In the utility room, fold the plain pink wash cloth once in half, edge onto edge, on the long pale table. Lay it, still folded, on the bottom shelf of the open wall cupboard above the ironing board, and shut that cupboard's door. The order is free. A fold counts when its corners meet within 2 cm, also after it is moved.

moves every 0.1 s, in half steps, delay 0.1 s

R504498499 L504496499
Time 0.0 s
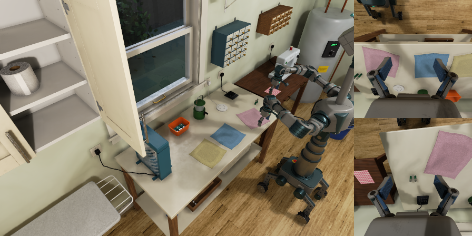C542 R706800663501600500424500435096e781765684 L655801566499600500424500435096e675742488

B500503498
B499512494
L500498498 B499524489
B499536483
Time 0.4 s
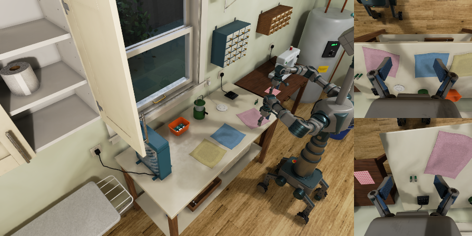C542 R706801662500600499424500435096e780765683 L654800566499600499424499435096e673742487

R488496487 B498546478
B498554474
B498560471
R498496498 B498564468
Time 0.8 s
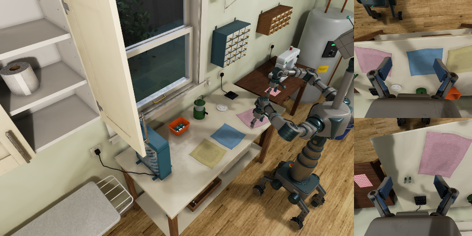C542 R697800653501600499419500441096e773765670 L638800560499600500419499441096e655743481

B498565468
B498566468
B498563469
B498559471
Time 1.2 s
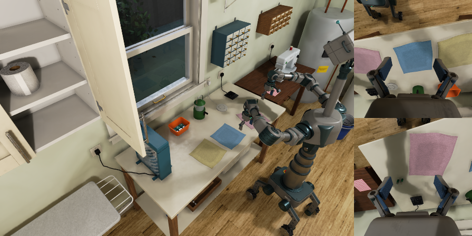C542 R684800642501600500414500449096e762765652 L617801555500600500414500449096e627742475

B499552474
B499544478
B499535483
B499523489
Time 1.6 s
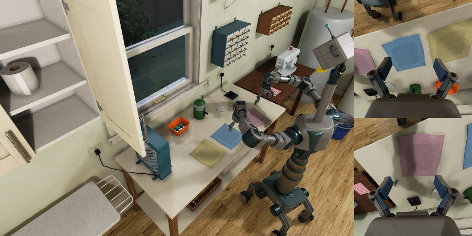C542 R673801634501600500411501455096e753765638 L600801553500600500411500455096e603741473

B499511494
hold
hold
hold
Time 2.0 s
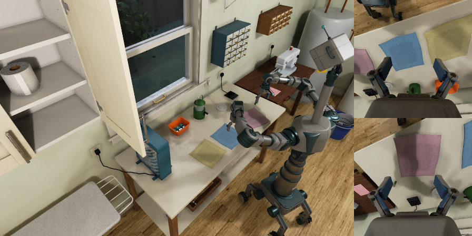C542 R672800633501600499410500457096e752765635 L598801553500600500410500457096e597740473

hold
hold
hold
hold
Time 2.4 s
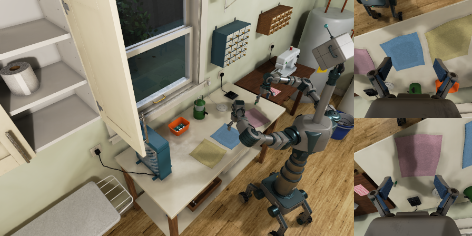C542 R673800634501600499410500457096e750765635 L598800553499600500410499457096e597741473

hold
hold
R505502505500506500500 L506526499506508493500
R504510509500514500497e502494498 L506558501513518486500
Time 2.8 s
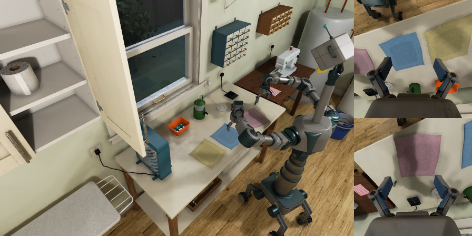C542 R672800633501600499410500457096e750765634 L597801553500600500410500457096e596742472

R503518515500524500500 L504582501519528480500
R504520519500530500496 L506592501522534474500
R505526524500534500500 L508590502524536473500
R505526526500536500500 L508574502524536474500
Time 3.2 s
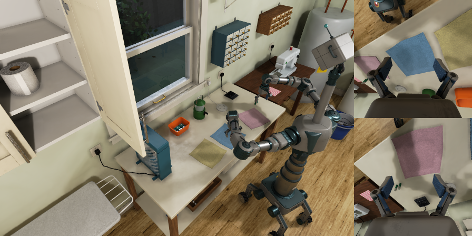C542 R672805637501600499403501474092e751765635 L598820554519597513405521479096e590762467

R507528526500536500500 L508554500522536476500
R507528524500536500496 L509534506521538480500
R507528524500536500500 L521518537518540494500
R507528526500538500500 L532510568515540507500
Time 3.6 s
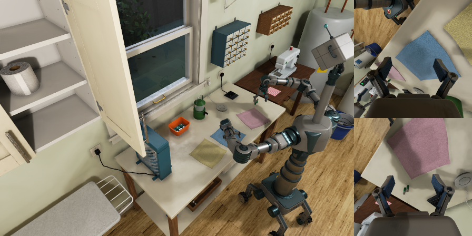C542 R673812643501600499400501502088e752768635 L599831555539590519408538510096e589769465

R505530526500536500500 L539504592512534513500
R505528526500536500495 L542500601510528512500
R505526526502536500500 L543498605510526512500
R507526524502536500500 L545498604510526512500
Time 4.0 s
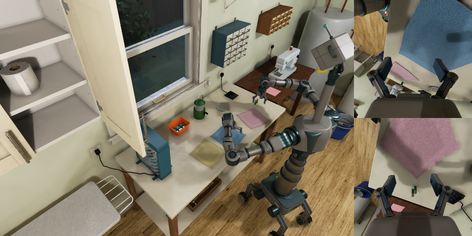C542 R673818648502600498404502529083e752771636 L607833575537591517411530535096e583803485

R507528524500536500500 L547498602508524512500
R505528524500536500496 L545498602508524512496
R505526524500536500500 L543500603505528513500e518504623
R505526524500536500500 L542504601502532517493e519478621
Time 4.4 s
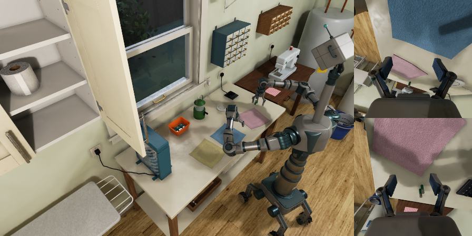C542 R674825654502600498416503554079e752774636 L616833597534593515418521553092e586815514

R505528524500536500500 L542504599499532522500e524460618
R505528524500536500496 L542504601497534524495e533454620
R505526524502536500500 L540506599497534524500e546454618
R505526524502536500500 L540508599495532523495e556450612
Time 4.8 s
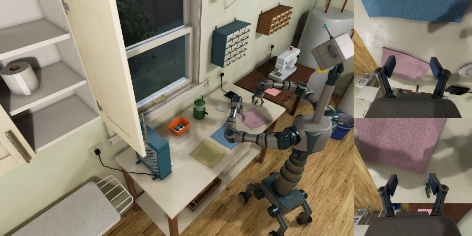C542 R675832659502600497433503574075e751777637 L625835619522597506432511572081e592808541

R504524521500534500500 L540506601497534524500e568448611
R504522517500528500500 L537506596497534524497
R503514513502520500500 L530506578498528520500
R505508507502514500500 L520504558499520516500
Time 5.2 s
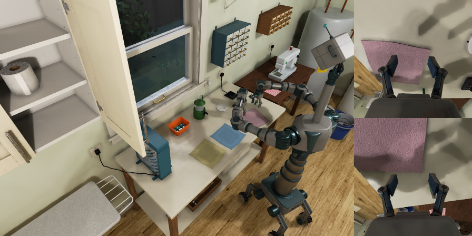C542 R675837664501600497452503588075e750780636 L634837640507600498451505587073e607798564

R503502503500508500500 L510502529
R502498498500502500497
L495500497502500500500
hold
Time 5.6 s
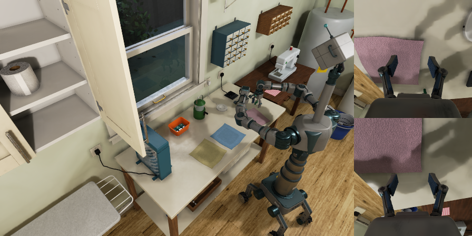C542 R676838665501600497456503590072e750781636 L636838646501600497456503590073e615795571

L498498498
hold
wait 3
R501494496 L499496494
R501492494 L499494494
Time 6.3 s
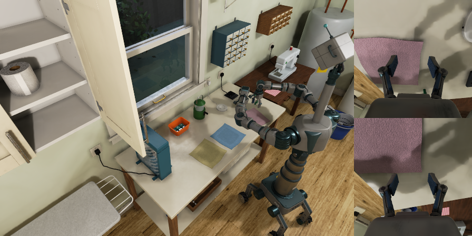C542 R675838665501600497456503590072e750781636 L636838646501600497457503590073e615795571

hold
hold
hold
R496518501 L492516498
R489538502 L486536499
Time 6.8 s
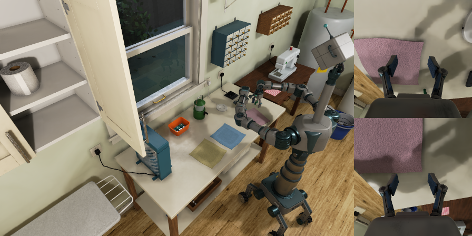C542 R675838665501600497456503590072e750781636 L636838646501600497457503590073e615795571

R489548502 L485548501
R491546502 L490546500502498498500
R498536500 L497536497
R501528496 L498526498
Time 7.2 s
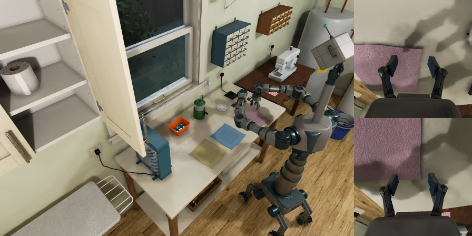C542 R673847666502600497456503590072e747786636 L633847646502600497456503590073e614800570

R501520496 L502520498
R502518498 L502518498
R502512498 L502510498
hold
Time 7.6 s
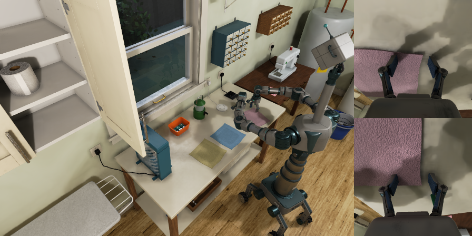C542 R673852666501600497456503590073e746788635 L633852646502600498456503590074e615803569

L500506500
hold
R500506500502500500489 L500504500500500502487
R503504497 L503502497
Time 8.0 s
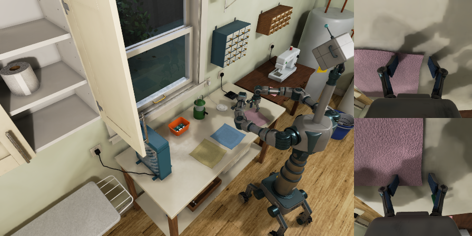C542 R673852665501600497456504590072e746789635 L633853646502600497456503590073e615803569

R506502493500500500478 L504500491500500500477
R506504491 L505504487498500500500
R506506493498500500490 L504508489498500500490
R506506489498500500490 L504506489498500500490
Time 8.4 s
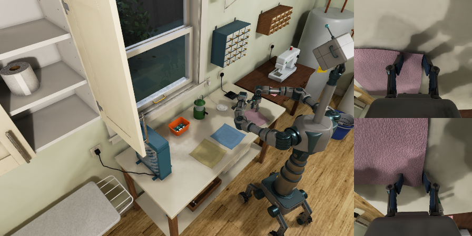C542 R674851664502600496456504590050e747788636 L634851644502600497456504590051e614803569

R509506486498500498490 L505506485496500499490
R509506486498500498490 L505506485496500499490
R509506486497502497490 L508504483496500499490
R509504486498502500490 L508504483496500499490
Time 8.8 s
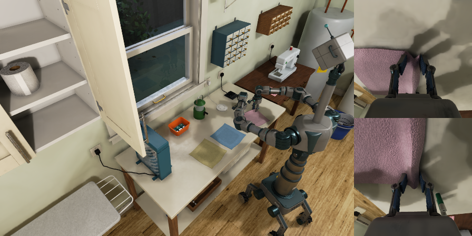C542 R675851662502600495456506590032e748788636 L635851642503600495456505590032e613803568

R509502486498500500490 L508502483496500499490
R509500486498500500490 L508500483496500499490
R507498487498500500491 L505498485496500499490
R506500491500500500493 L504498489498500500490
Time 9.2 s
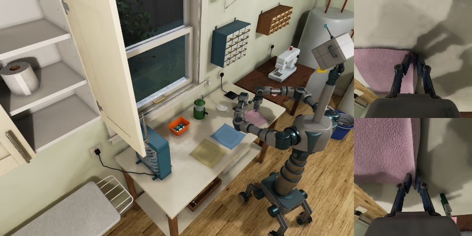C542 R676851659503600493456507590012e750788637 L636851640503600494456507590020e612804567

R504498493 L504498493500500500493
R507488487502500500500 L507486487502500500500e491492494
R513474478504500501500 L511474478503500503500
R516462473507500504500 L512464472507500504500
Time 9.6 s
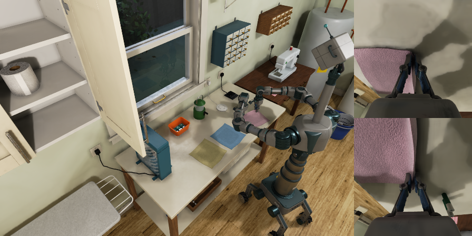C542 R677850657503600493456507590006e752787637 L637850638504600494456507590007e610804566

R515458470507500504500 L515460470507500504500
R514464474505500503500e516476503 L512462472505500503500
R511468480505500503500 L511470478503500503500
R507482487 L507482487
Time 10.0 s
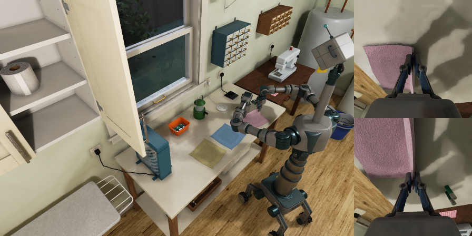C542 R680842652500600499456501590006e759782638 L639842632501600499456501590007e606802562

hold
R502498498 L500496498500500500500
hold
hold
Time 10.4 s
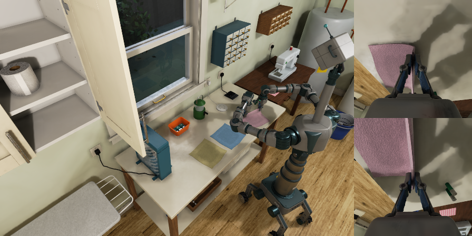C542 R681840651499600500456500590006e760781638 L640840631500600500456500590007e605801561

hold
R511490476506500501500 L515492477505500503500e486486489
R524488454511500504500 L530490455513500507500e474484476
R531494441515500507500 L535498442517500508500e472498467
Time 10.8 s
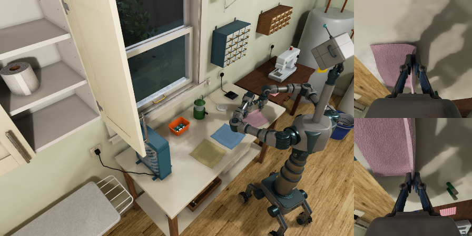C542 R682840648499600502456497590006e761780638 L642840628499600503456497590007e604800560

R529508441515500507500 L531510441515500507500
R523520452511500504500 L525522452511500504500
R518528463507500504500 L518528463509500504500
R514530474505500503500 L514530472
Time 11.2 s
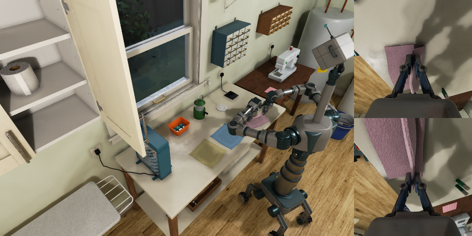C542 R687842637494599513457486589006e769780639 L648843617494599513456485589007e598801553

R511528478505500503519 L511528478504500501518
R507516485 L507516487
R503504495 L503504495502500500500
L502498498
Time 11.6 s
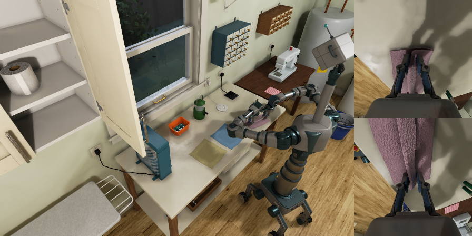C542 R689847633493598516457483589025e771783639 L649848614493598516456483588025e597805551

R500498498500500500520 L502498498500500500520
R500498498
hold
hold
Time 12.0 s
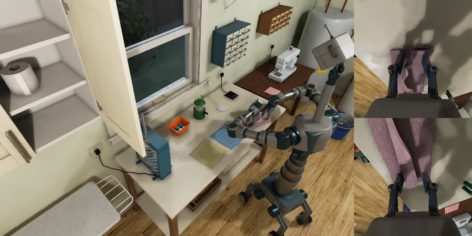C542 R689847633493599516457483589045e771783639 L650848614493598516456482588045e597805551

hold
hold
hold
hold
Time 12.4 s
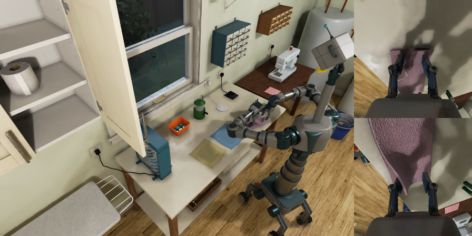C542 R689847633493599516457483589045e771783639 L650848614493598516456482588045e597805551

hold
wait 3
R502472498498500500500 L500472500498500500500
R502446498 L500448500496502499500
R500438498496504499500 L500438498496504501500
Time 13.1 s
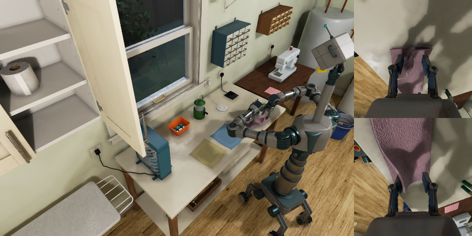C542 R689844633493599515457484589045e771782639 L649844614493599515456483588045e597804551

R500446498496510501504 L500446498495510503504e501458515
R500466502496528509500 L498466502498526510500e498462510
R499486504498544518506 L495486503501542516504
R497498503499552522500 L497498503502552521500
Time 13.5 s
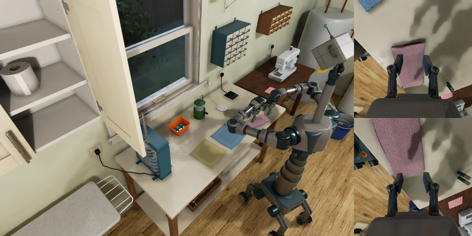C542 R689835634490599513471484594052e773777639 L649835614490598514470483594051e597796553

R497498505499554522504 L497498505504554521504
R497498505499552522500 L497498505504552519500
R496498507499554522503 L494498507504552519504
R494500509499554522500e510508500 L494498507504552521500
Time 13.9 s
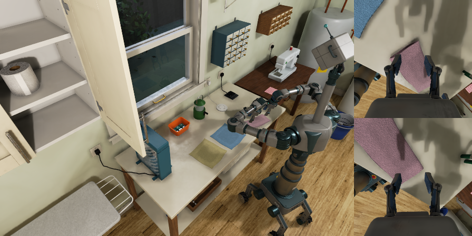C542 R688835635481596519512483598059e777780639 L648836616483596522511479597059e597793554

R494500509499552522504 L496498509504552521503
R494500509499554522500 L496500509504554521500
R496502509499554522503 L496502511504554519504
R494504511499552522500 L494504511502552519500
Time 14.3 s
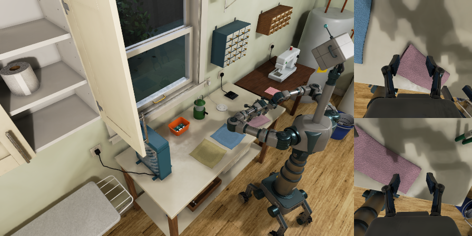C542 R687836638475593528552489585066e779782639 L647836618479592533551482584066e596791553

R493504513499552522504 L493504513502552521503
R493504513499552522500 L495504513504552519500
R493504513500550520500 L497504514504548517500e492490488
R494504509501538516500 L498502510503536515500
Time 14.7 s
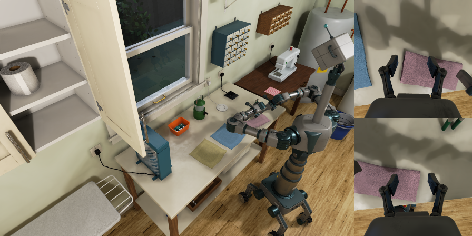C542 R685837641473589538581500558072e778787639 L646838622480588543581490558071e594790550

R497502505502526511500 L499502506502526511500
R500500502501514504500 L500500502501514504500
hold
hold
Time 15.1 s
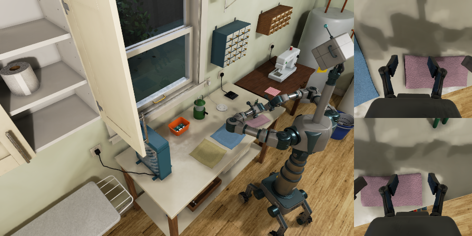C542 R684838642474587543590505544072e776789639 L645838623482586547590495543071e593789548

hold
R500522498500498500500 L498522498500498500500
R500544500500496502500e502518498 L494544499500496500500
R500552500e503526497 L494550499
